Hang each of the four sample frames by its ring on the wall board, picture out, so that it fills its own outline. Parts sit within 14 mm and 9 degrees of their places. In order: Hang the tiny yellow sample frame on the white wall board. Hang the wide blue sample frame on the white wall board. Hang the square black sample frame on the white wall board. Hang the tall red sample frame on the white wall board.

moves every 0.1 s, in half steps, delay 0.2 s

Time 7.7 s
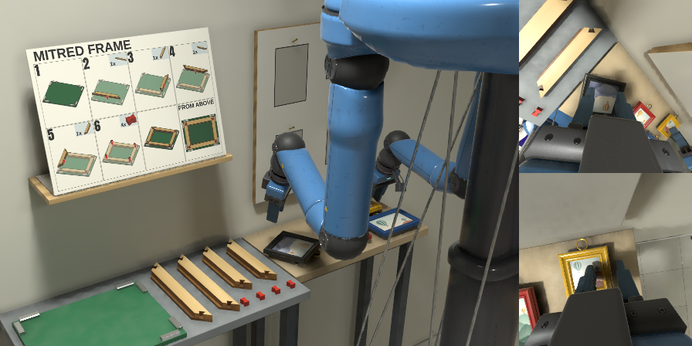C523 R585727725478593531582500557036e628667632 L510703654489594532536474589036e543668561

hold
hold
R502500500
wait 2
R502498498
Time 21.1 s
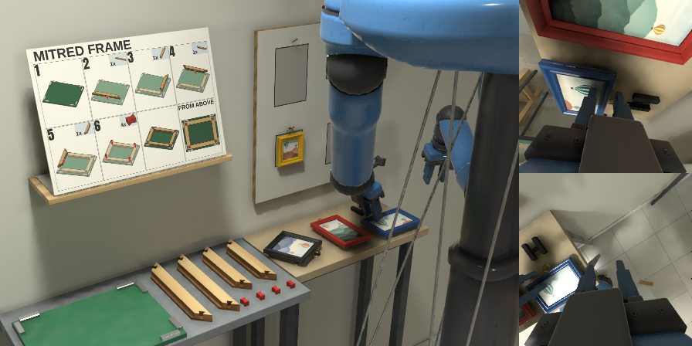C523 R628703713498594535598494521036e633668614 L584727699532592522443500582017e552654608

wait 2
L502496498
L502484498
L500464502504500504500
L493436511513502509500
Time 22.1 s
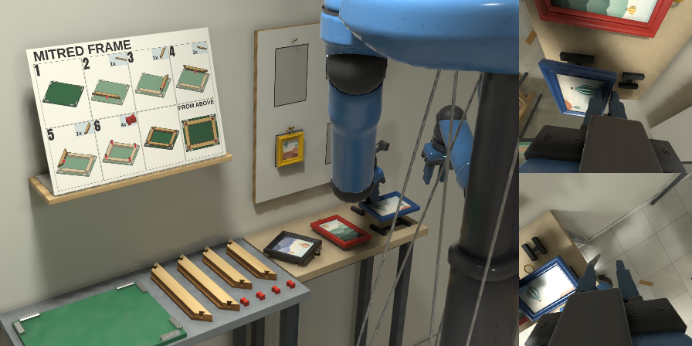C523 R628703713498594535598494521036e633668614 L582711702525591534445484582016e552657602

hold
hold
hold
L496474500508500503500
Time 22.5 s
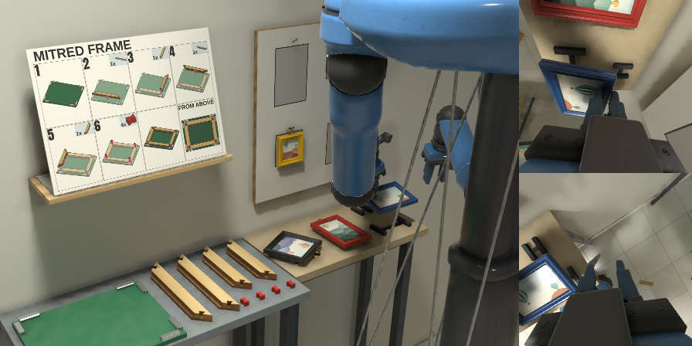C523 R628703713498594535598494521036e633668614 L581707703522590538446479581015e552658601

L488448503517500508500
L485426506524502514500
L483412508528502517500
L481404508528500519500
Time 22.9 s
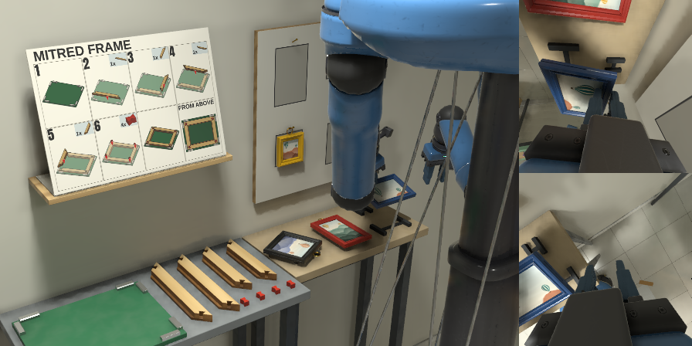C523 R628703713498594535598494521036e633668614 L578697704517586548448467579016e552659598

L479402506530500519500
L478402504530500519500
L480402504530500519500
L481402506530500519500
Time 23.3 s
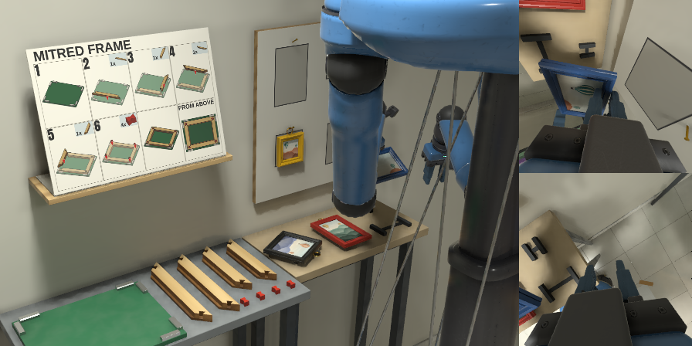C523 R628703713498594534598494521036e633668614 L574676706505575566455443568016e553661594

L482402504530500519500
L484402504530498519500
L484402502530498519500
L484398502530500519500
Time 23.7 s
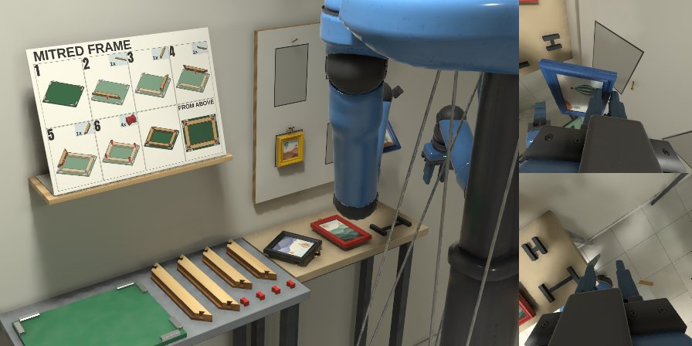C523 R628703713498594535598494521036e633668614 L569654707495558581464423553015e554661592

L484396500530500519500
L484394498530500519500
L486394498530502519500
L488396497530500519500
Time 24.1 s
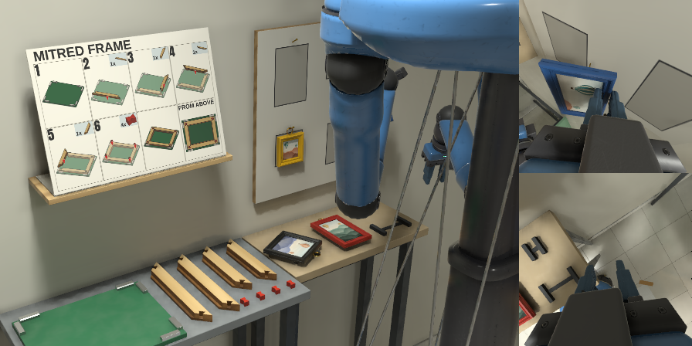C523 R628703713498594535598494521036e633668614 L565632707489538592476409534015e555661594

L488402497530498519500
L492410499530496521500
L494418501528494521500
L496436502522494516500
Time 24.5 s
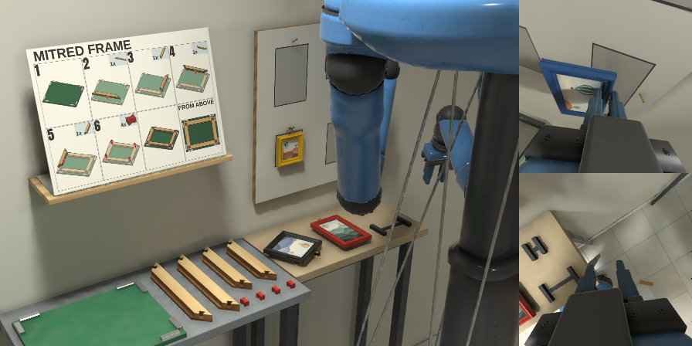C523 R628703713498594535598494521036e633668614 L562610708484514598491401513015e556660596

L496456504515496510500
L498478502509498507500
hold
hold
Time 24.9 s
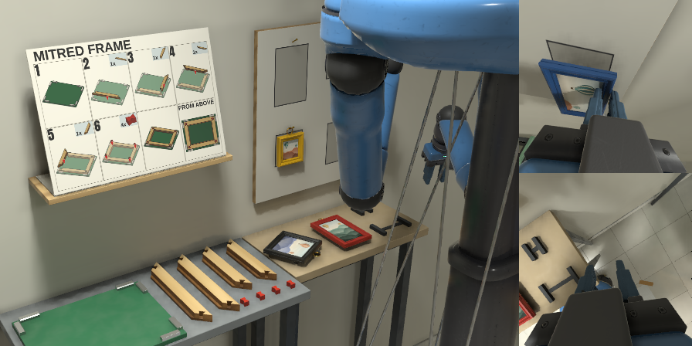C523 R628703713498594535598494521036e633668614 L561600709480501598500400500015e557658599

L496500504
L493500513502498500500
L490500515
L490500515
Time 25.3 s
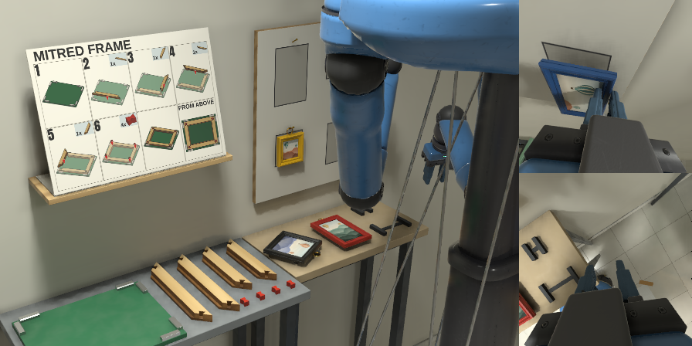C523 R628703713498594535598494521036e633668614 L560600710479500598500400500015e557658599

L491502513
L493504509
L493508509
L495510507
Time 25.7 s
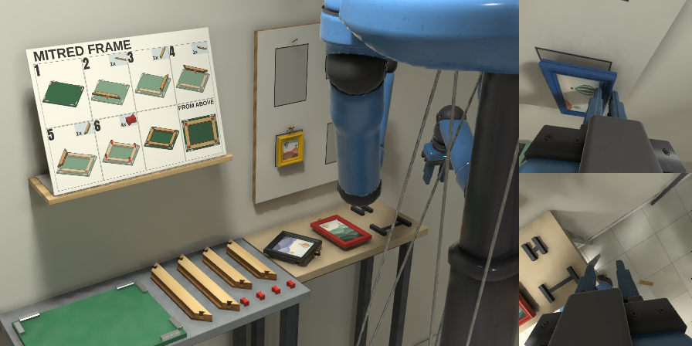C523 R628703713498594535598494521036e633668614 L558601714479500598500400500015e556657601

L496510504
L496510504
hold
hold
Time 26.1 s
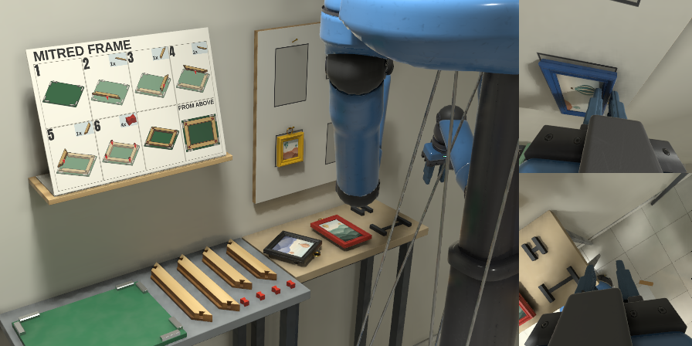C523 R628703713498594535598494521036e633668614 L557603716479500598500400500015e555658601

hold
hold
L502500498500500500515
hold
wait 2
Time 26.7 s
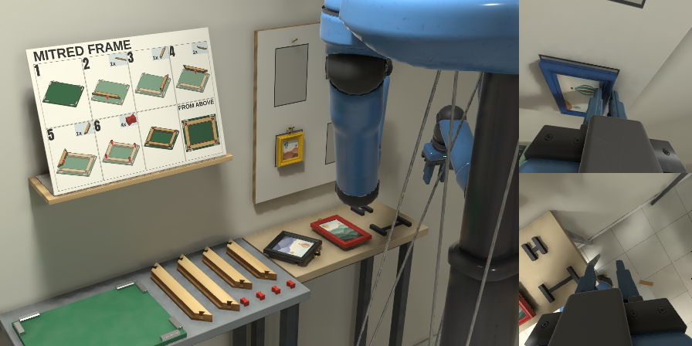C523 R628703713498594535598494521036e633668614 L557603716479500598500400500016e555658601

R498500496 L503500494500500500506
R480502486502494500500 L514502478
R459504472502488502500 L522508459498500500500
R441504460500484502500 L508532443487504505500
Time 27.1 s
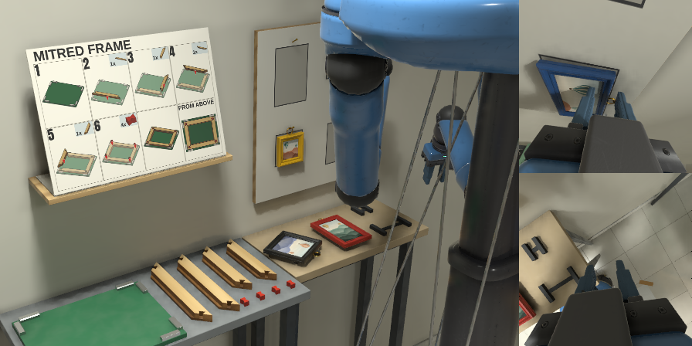C523 R627703713498594535597494522036e633668613 L557603715479500598500400500036e555658600

R431506453500480502500 L485558435473508513500
R427506454500478502500 L471570433467510514500
R427506456500480502500 L465572433467512514500
R427506460498480504500 L465572435467512514500
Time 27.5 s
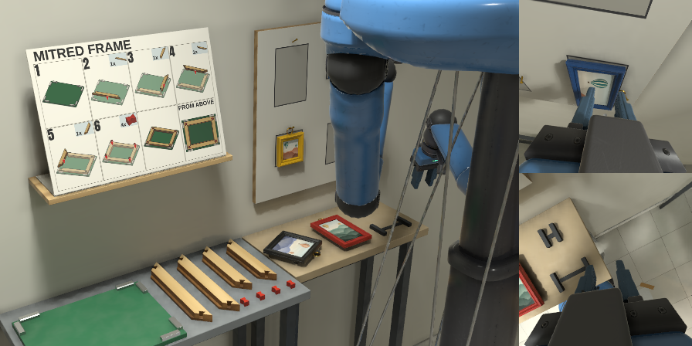C523 R614705705493594535594495534036e637667606 L557612703482512598506401513036e552663589

R425506460498480504500 L465572435467512514500
R425506460498478502500 L465576435465512514500
R425504460500478502500 L463578436465512514500
R425504462500480502500 L461578438467510512500
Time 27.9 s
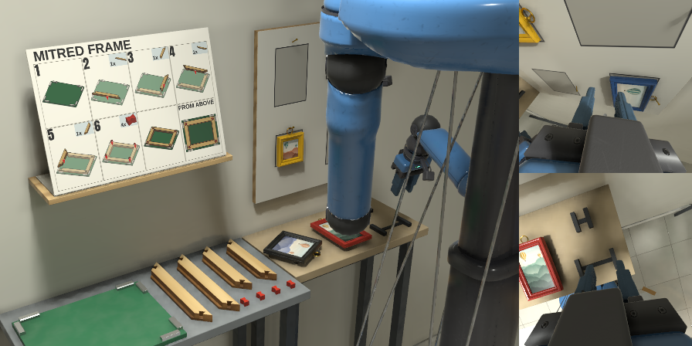C523 R597706696486594532588496548036e641667605 L548628689489534593518408536036e546666578

R423504462498480502500 L459582438467510512500
R424502464498480502500 L459582440467512514500
R423502462498480502500 L461580438467512514500
R423504460498480504500 L461580436465512514500
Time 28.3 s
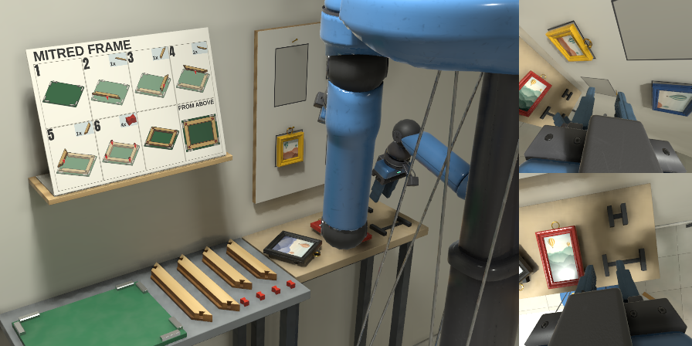C523 R580707688481594530579497561036e642667609 L539646676492556583531422555036e544668566

R425504460498480502500 L460578432465512514500
R425504460500478502500 L460574428467512512500
R425504458500478502500 L460572424467512512500
R427504458498480502500 L457570422465510514500
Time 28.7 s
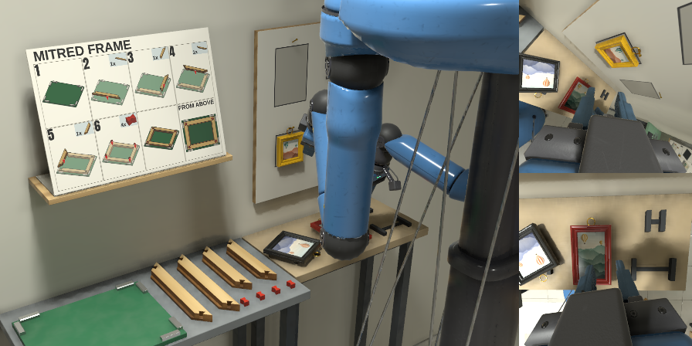C523 R563707679476594526569498573036e640668615 L530663662493574567544442569036e544668557

R427506458498480502500 L457566422465510514500
R427506458498478502500 L457566420467512514500
R429506459500478502500 L459566422469512511500
R446508466500484502500 L467552435473510509500
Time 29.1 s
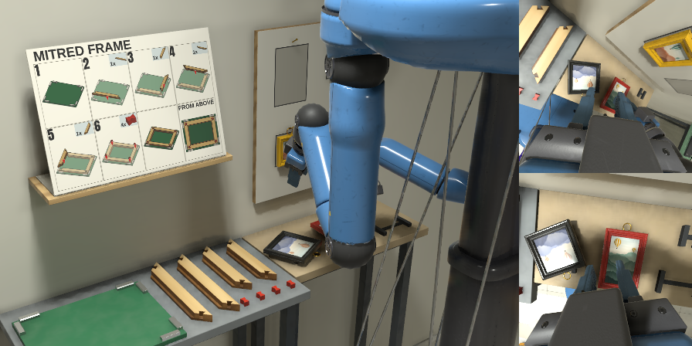C523 R547709670471593521557499582036e633668620 L521678645490588547555465576036e547667549

R463512476500488502500 L477536452481506508500
R482508486 L489520475488502505500
hold
hold
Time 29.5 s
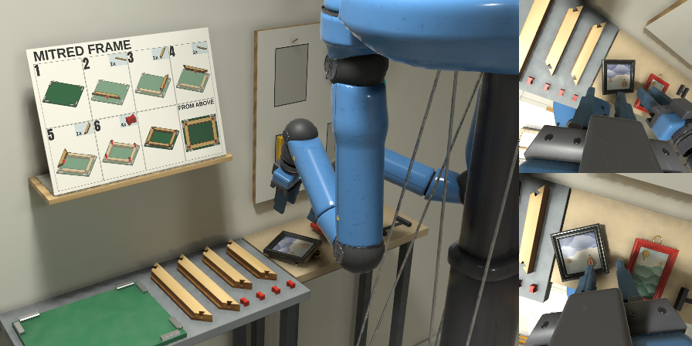C523 R536711664468593518547499588036e628668622 L514688633487594532562482577036e550667545

R502500500
hold
hold
R496526500
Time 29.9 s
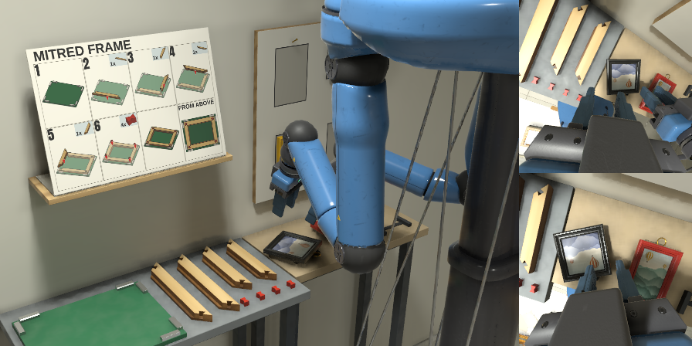C523 R536711664468593518547499588036e629668622 L514688633487594531562483577036e549667546

R494550501498500500500
R494556501498498500500
R494550503
R496538500
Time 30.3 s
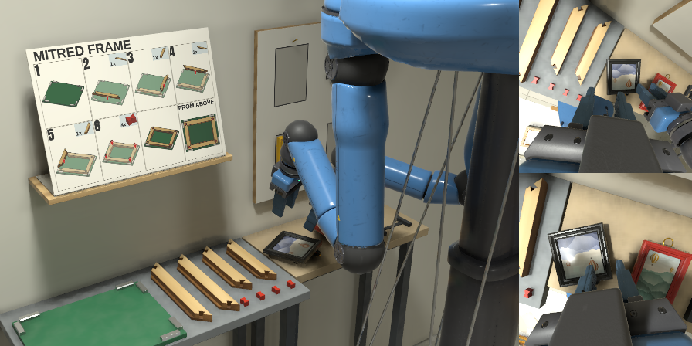C523 R534719665468593517546500589036e628668622 L514688633487594531562483577036e549667546

R500528498
R500518498
R500512498
hold
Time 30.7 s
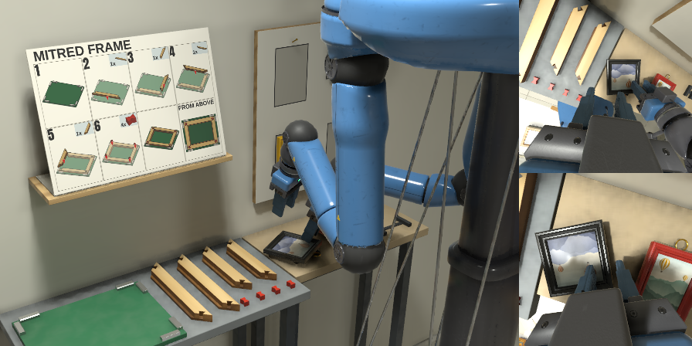C523 R534726665468593517546500589036e627668623 L514688633487594531562483577036e549667546

hold
R502500498500500500464
hold
hold
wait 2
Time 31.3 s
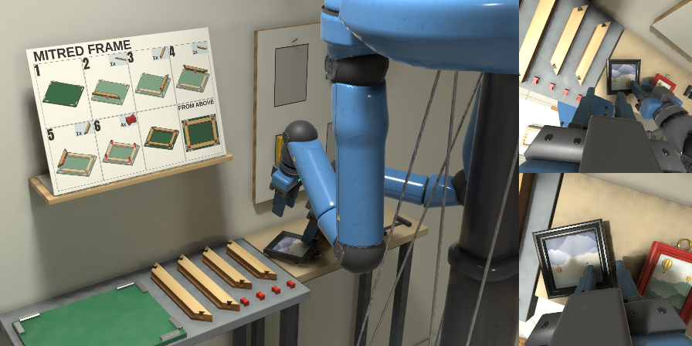C523 R533727665468593517546500589029e627668623 L514688633487594531562483577036e549667546

hold
R502498500
R502486500
R502472500
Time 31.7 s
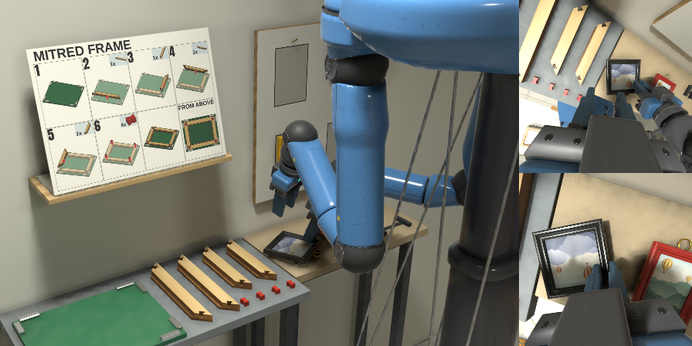C523 R534727665468593517546500589015e627668623 L514688633487594531562483577036e549667546

R509462507508490499500
R516458516518480498500
R518466518520478496500
R516476516516482496500
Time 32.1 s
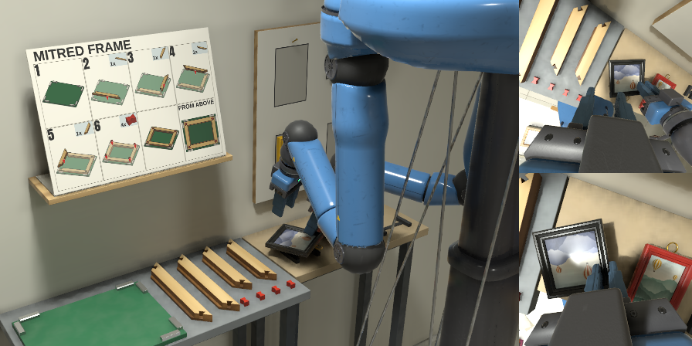C523 R535719667467592520539494592015e629668622 L514688633487594531562483577036e549667546

R509488509510490497500
hold
hold
hold
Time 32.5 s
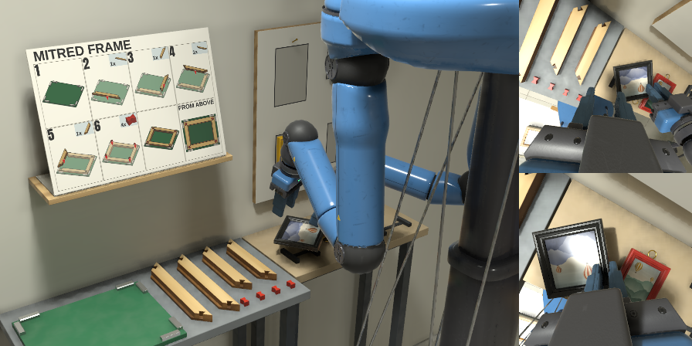C523 R537716670468591525531486594015e630668621 L514688633487594531562483577036e549667546

R507492505506494497500
R511486513512486495500
R516480518517480490500
R516478522521476488500
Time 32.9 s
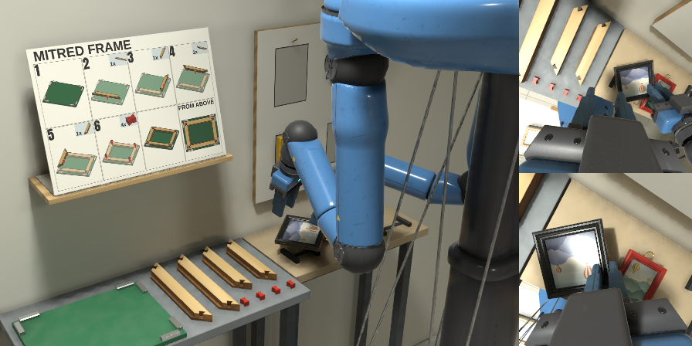C523 R538715671468591527526481595015e630668621 L514688633487594531562483577036e549667546

R517476524523474486500
R517476524523474486500
R517474524523474486500
R519474524525476485500
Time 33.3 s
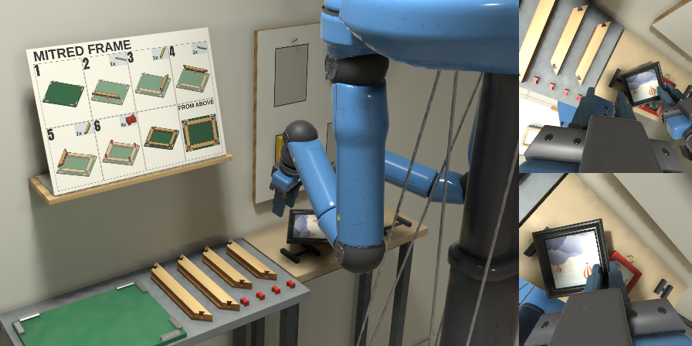C523 R542710677472589536504464593015e631668621 L514688633487594531562483577036e549667546

R519474524525476485500
R519472524523474486500
R519470524523474486500
R518470522523474486500
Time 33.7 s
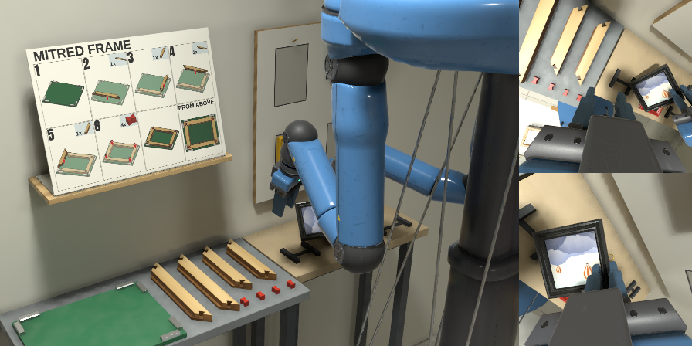C523 R546704682474585546482449584015e633668620 L514688633487594531562483577036e549667546

R518468520523474486500
R516466520523476486500
R514466519523476486500
R514466519523476486500
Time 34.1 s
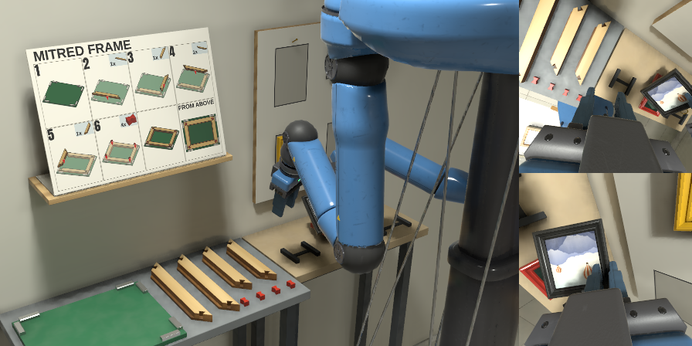C523 R549697688474579555460439569015e635668619 L514688633487594531562483577036e549667546

R514466517522474484500
R512464517524474483500
R512466517525476485500
R512466515523476486500
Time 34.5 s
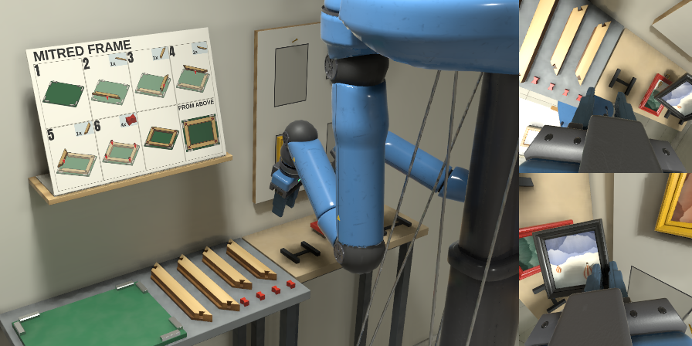C523 R552690692472572563440435547015e638668618 L514688633487594531562483577036e549667546

R512466515522476484500
R510468515522476484500
R507470513524476483500
R507472513524478483500
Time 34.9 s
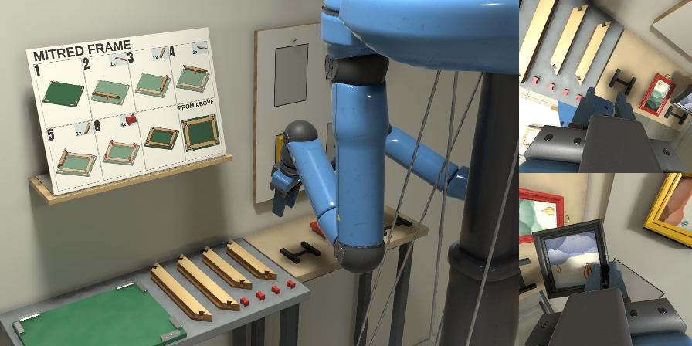C523 R554682696468565569426438524015e640668616 L514688633487594531562483577036e549667546

R509476513522478482500
R509478513522476482500
R507480511524476483500
R507482511524476483500
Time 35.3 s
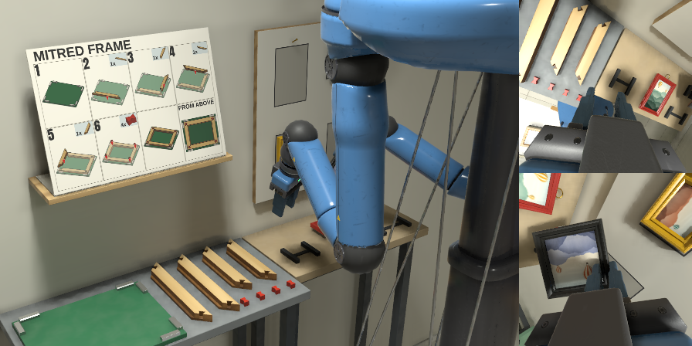C523 R556677699463557573415447499015e643667614 L514688633487594531562483577036e549667546

R507484509522476482500
R507486507522478482500
R507488507524478481500
R505490508524478481500
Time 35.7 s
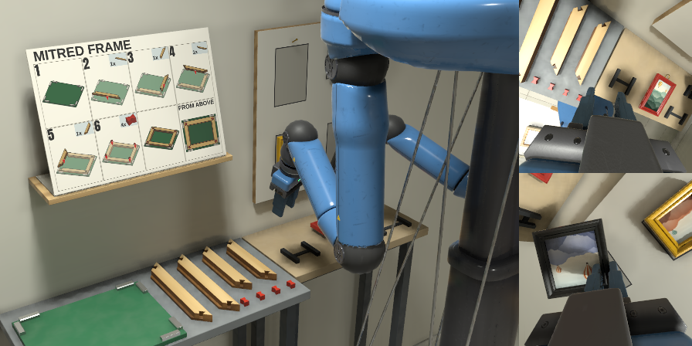C523 R557673702457550575411461475015e645667611 L514688633487594531562483577036e549667546

R505490506524478481500
R504488504524478481500
R502486502524478481500
R502486504524480481500
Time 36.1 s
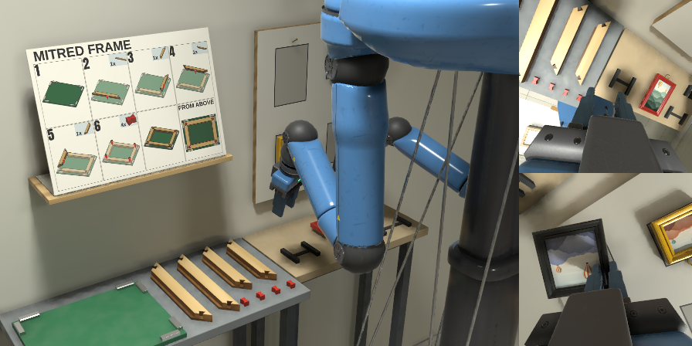C523 R558671704451543576413480455015e647666608 L514688633487594531562483577036e549667546

R500490504521486486500
R500492504515490490500
R500494500509494493500
hold
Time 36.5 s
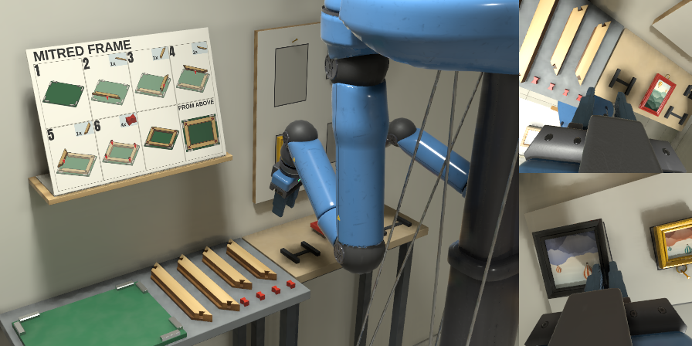C523 R557669705446537576418498443015e647666607 L514688633487594531562483577036e549667546

R502500498
hold
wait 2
R494494505
R487490511
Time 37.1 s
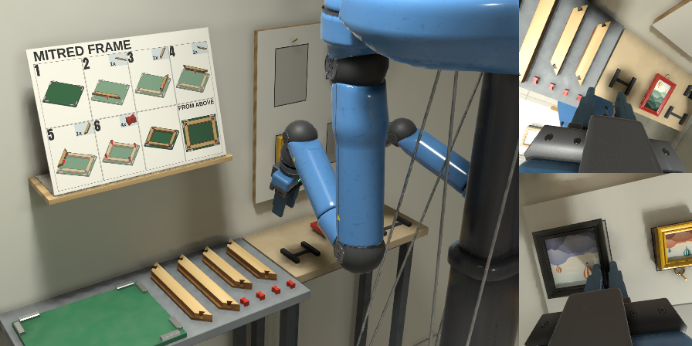C523 R558669705446537576418500442015e647666607 L514688633487594531562483577036e549667546

R486492516502502500500
R488494515
R489498513
R491502513
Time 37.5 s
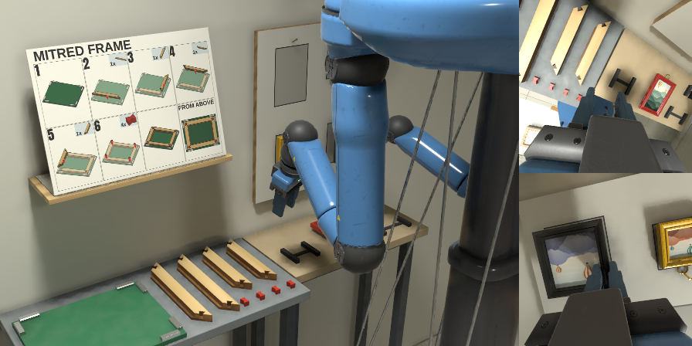C523 R555667708447536576418500443015e645667610 L514688633487594531562483577036e549667546

R493508511
R493510509
R495512507
R496510504
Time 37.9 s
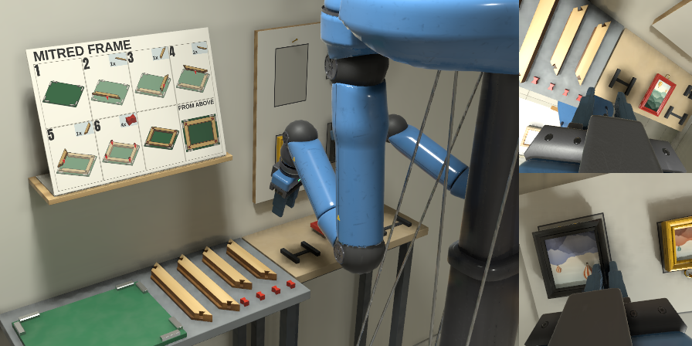C523 R553668711447536577418500443015e641667612 L514688633487594531562483577036e549667546

hold
hold
hold
R502500498
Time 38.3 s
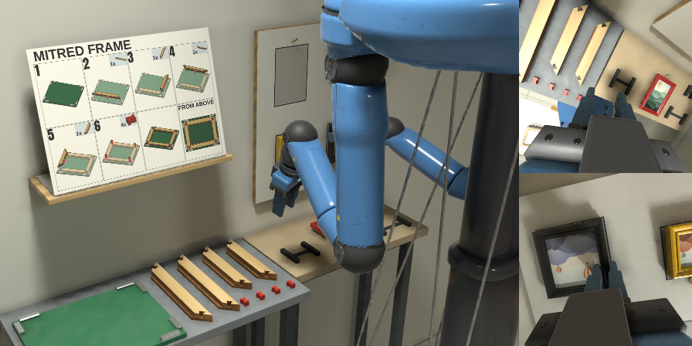C523 R552670713447536577418500443015e641668613 L514688633487594531562483577036e549667546

R502500498500500500515
hold
hold
hold
R504500496500500500506
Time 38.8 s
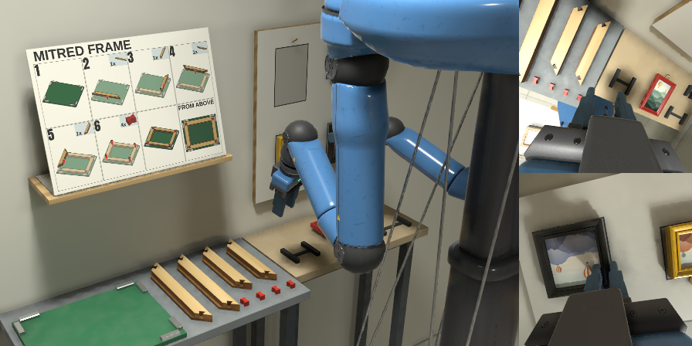C523 R552670713447536577418500443030e640668613 L514688633487594531562483577036e549667546

R514500480
R522504463498500498500
R515524454489500491500
R505542451480500486500
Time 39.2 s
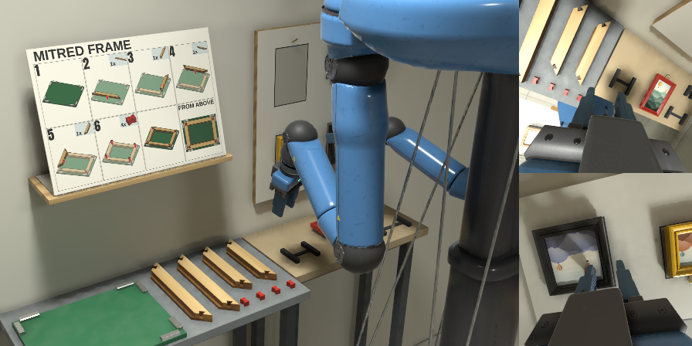C523 R554670710447537576418500443036e644667610 L514688633487594531562483577036e549667546

R493552454474500483500
R487558457472500481500
R484558460472500479500
R486558459472500479500
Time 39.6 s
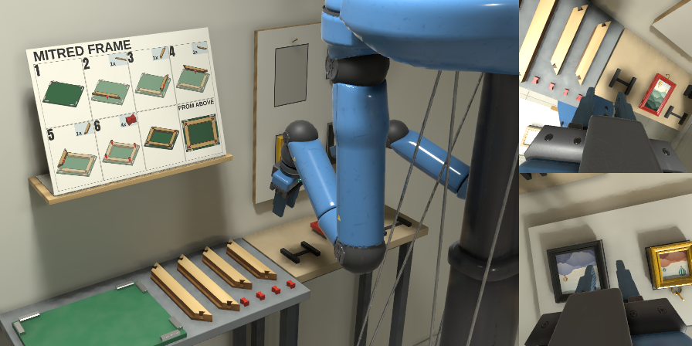C523 R554679700452554570418500443036e644667612 L514688632487594531562483577036e549667546

R486558459472500481500
R485558457472500481500
R483554458472500481500
R485554457472500479500
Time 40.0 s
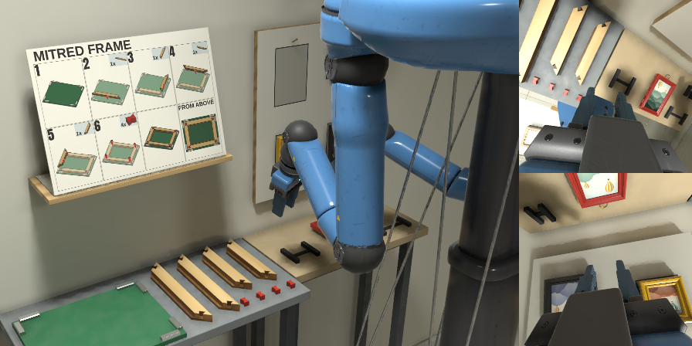C523 R550692692462573556418500443036e638668617 L514688633487594531562483577036e549667546

R485554457472500479500
R488552461474500481500
R491544469478500484500
R496534478485500490500
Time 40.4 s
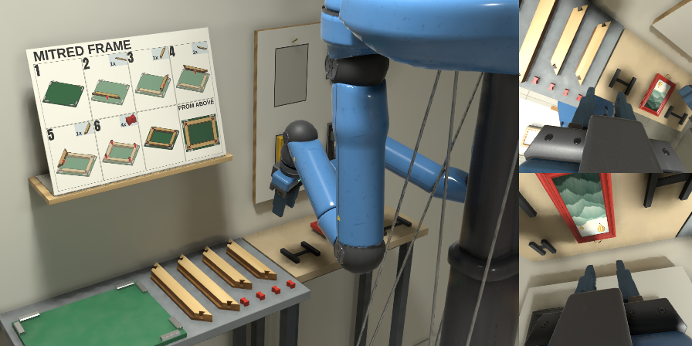C523 R547704683475588539417501444036e630668621 L514688633487594531562483577036e549667546

R499520488493500495500
hold
hold
hold
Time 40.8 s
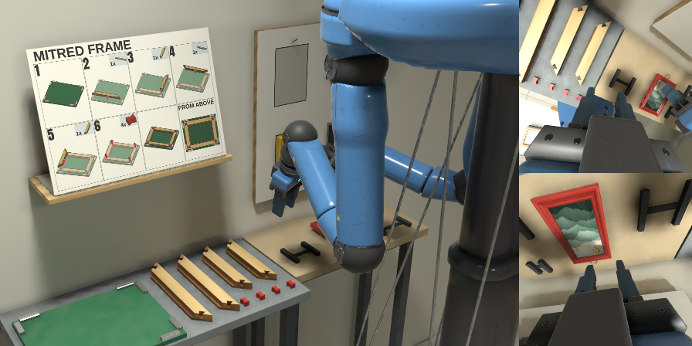C523 R545711679481593531418502443036e627668623 L514688633487594531562483577036e549667546

hold
R496526502498500500500
R492552505498500502500
R492558505
R496552502500500502500
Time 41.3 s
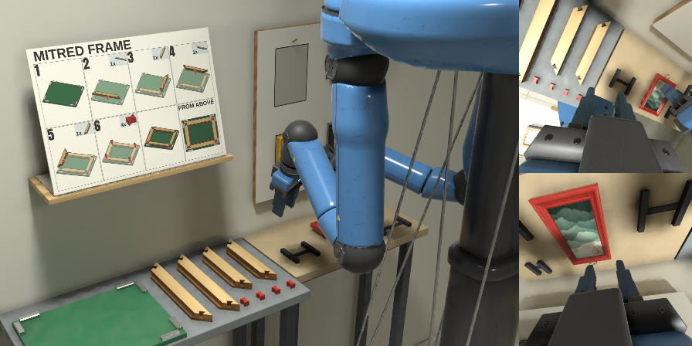C523 R545715680481593530418501443036e627668623 L514688633487594531562483577036e549667546

R498538502
R500528500
R498518500
R500510500
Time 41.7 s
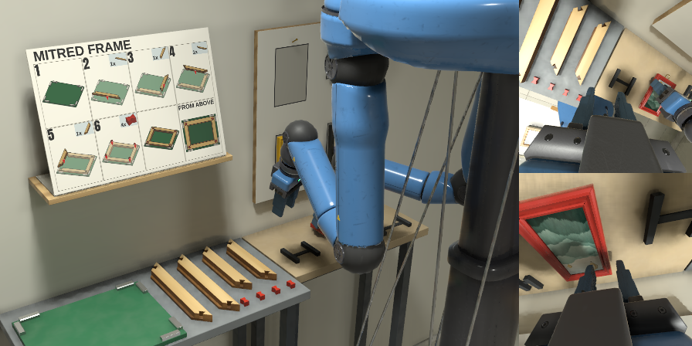C523 R543725681480593530418500443036e626668624 L514688633487594531562483577036e549667546

R500504500
hold
hold
R502500498500500502464
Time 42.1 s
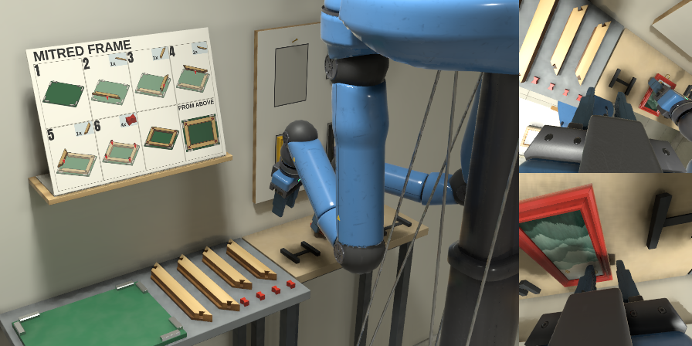C523 R543727681480593530418500443036e626668624 L514688633487594531562483577036e549667546

hold
hold
hold
hold
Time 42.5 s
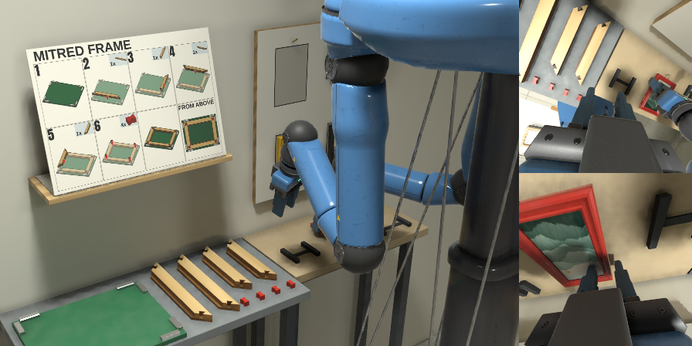C523 R543727681479593530418500443024e627668624 L514688633487594531562483577036e549667546

hold
R500494498
R500482498
R498458498504500504500
R496432498513498509500
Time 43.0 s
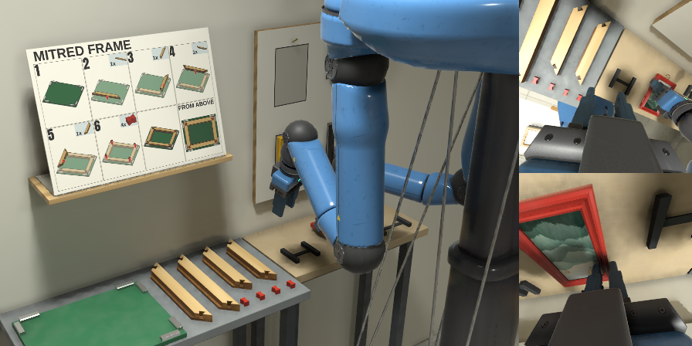C523 R543727681479593530418500443015e627668624 L514688633487594531562483577036e549667546

R494422497519498512500
R493430493520500514500
R495454494515500510500
R500480498507500505500
